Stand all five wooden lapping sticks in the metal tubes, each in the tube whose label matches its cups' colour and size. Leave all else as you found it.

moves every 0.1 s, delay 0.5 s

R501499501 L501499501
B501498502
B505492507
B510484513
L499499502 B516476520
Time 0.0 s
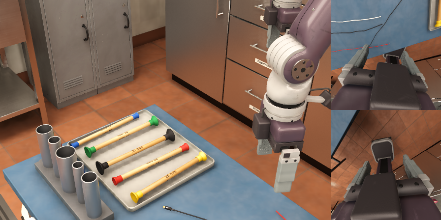C534 R568617495499600500489500599094e602501510 L548632406499600500489500599094e589520416

B521469527
B525462533
B529456538
B533451542
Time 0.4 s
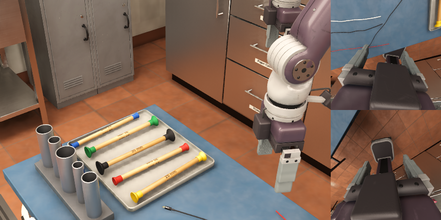C534 R566617496499600500487500599094e599501512 L548632407499600500487500599094e588520418

B537447546
B539443549
B540441552
R500500501 B541440553
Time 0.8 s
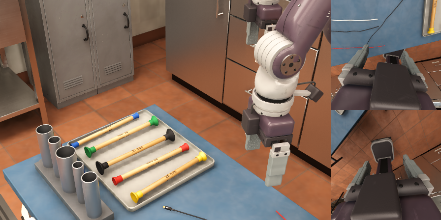C534 R552617502499600500478500598094e585501520 L542632411499600500478500598094e582520426

B542440553
B541441551
B539443549
B537446547
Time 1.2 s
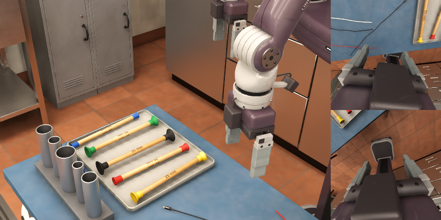C534 R531617508499600500465500594094e561501531 L534632417499600500465500593094e571520437

B534450544
B530455539
B526461533
B521468528
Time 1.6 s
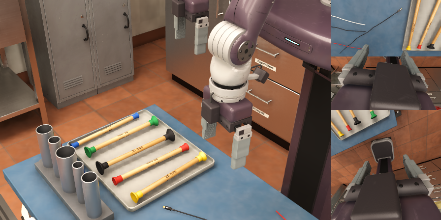C534 R507617511500600499451500587094e534501538 L524632422500600499451500587094e558520447

B516475522
B511483515
B506491507
hold
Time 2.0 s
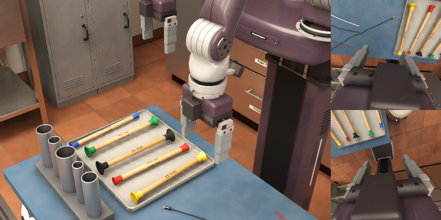C534 R489617511500600499442500581094e513501541 L516632425500600499441500581094e547520453

hold
hold
hold
hold
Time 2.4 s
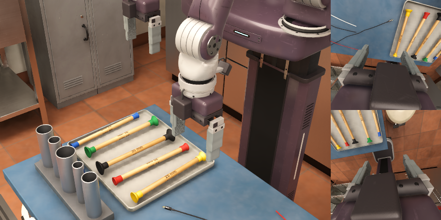C534 R482617511500600499438500578094e504501541 L512632425500600499438500578094e543519455

hold
hold
hold
L493504502499500501460
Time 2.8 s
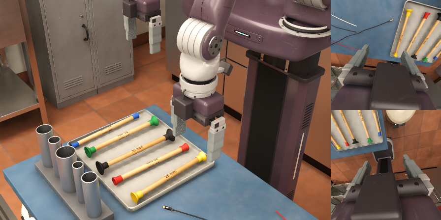C534 R483617510499600499438500578094e504501541 L513632425499600499438500578094e542520455

L483511504498499502460
L473521505497499503460
L467530507497499504480
L465537508497498505500
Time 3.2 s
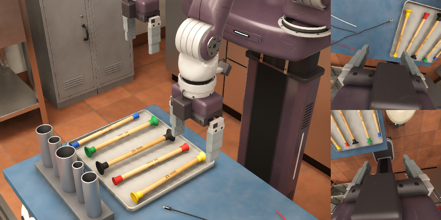C534 R482617511500600499438500578094e504501541 L513632425500600499438500578094e542520455

L468539509497498505500
L476532508498498505500
L484521507498499504500
L492510504
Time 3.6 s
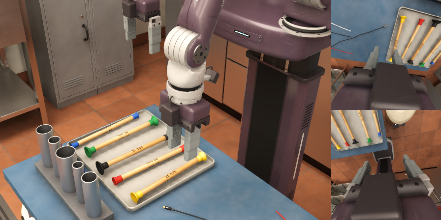C534 R482617511500600499438500578094e504501541 L503640427496600496437500577033e535527455

L498504502
hold
hold
hold
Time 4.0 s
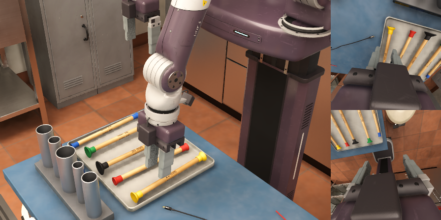C534 R482617510500600499438500578094e504501541 L492653429491599493435499576033e527538455

hold
hold
L501498502
hold
hold
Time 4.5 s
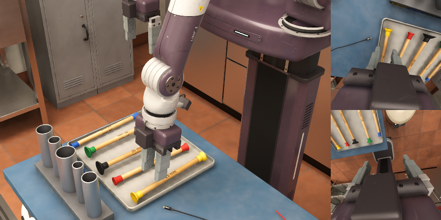C534 R482617511500600499438500578094e504501541 L491655430490599493435499576033e526539455

hold
L502508501503500496500
L503517501505500493500
L503523501505500493500
L502523501503500496500
L501517501
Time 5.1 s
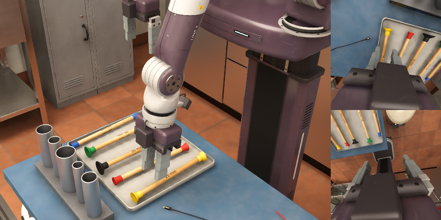C534 R482617511500600499438500578094e504501541 L491654430490599493435499576033e526539456

L501509501500500500500
L501505501500500500466
hold
hold
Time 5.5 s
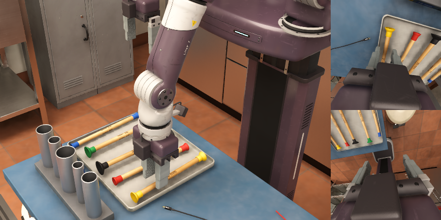C534 R482617510500600499438500578094e504501541 L492663430499600499435500576033e523548453

hold
hold
hold
hold
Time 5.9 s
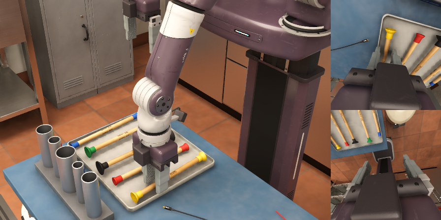C534 R483617511500600499438500578094e504501541 L492664430500600499435501576011e523549453

hold
hold
hold
hold
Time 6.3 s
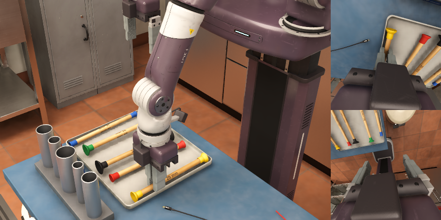C534 R482617511500600499438500578094e504501541 L492664430500600499436501577010e523549453

R488499495497499501500 L497492500498498505500
R476498490494497502500 L494478498496499509500
R463497484491496503500 L489461494492500512500
R456496481488495504500 L487450492490501514500
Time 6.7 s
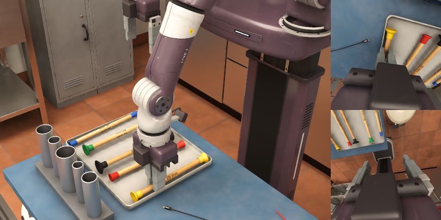C534 R482617511500600499438500578094e504501541 L492664430500600499436501577010e523549453

R451496479487494504500 L485446490489501515500
R450496479487494504500 L483448488488501515500
R449496478487495505500 L481451486488501515500
R449496477486495505500 L479453485488501515500
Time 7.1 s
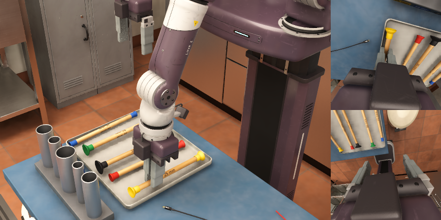C534 R473617506498600492435505576094e500502541 L489656428489599493435499576010e526541455

R449496477486495505500 L478454484488501515500
R449496478487494505500 L478455485488501515500
R449495478487494505500 L479458485488501515500
R450495478486495505500 L479460485488501516500
